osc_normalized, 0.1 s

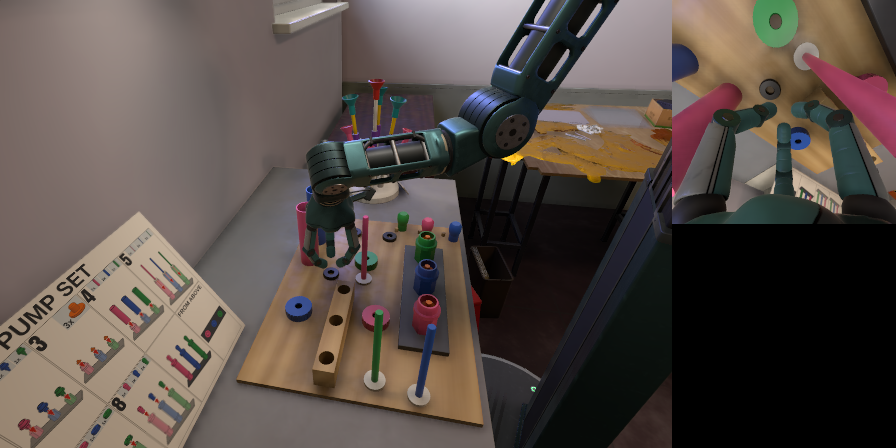R 409 214 81, 0 0 -100, -58 82 0, 21, tips 0 -19 153, 16 9 153, -16 9 153. Base. Camera 99 685 549, 44 -70 -56, -85 -52 -2

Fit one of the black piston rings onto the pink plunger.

[-0.035, 0.037, 0.030, 0.002, -0.003, 0.050, 0.71, 0.000, 0.000, 0.000, 0.000, 0.000, 0.000, 0.000, 0.000, 0.000, 0.000, 0.000, 0.000]
